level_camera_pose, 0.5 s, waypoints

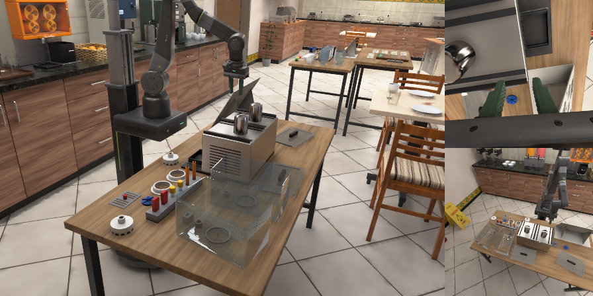R 80 413 1547, 4 100 8, -87 0 49, 38. Base. Camera 714, 2 42 91, 100 -4 0
R520603637504600508413500549038 B500500500

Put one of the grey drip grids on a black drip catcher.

R541622655494599514409500459038
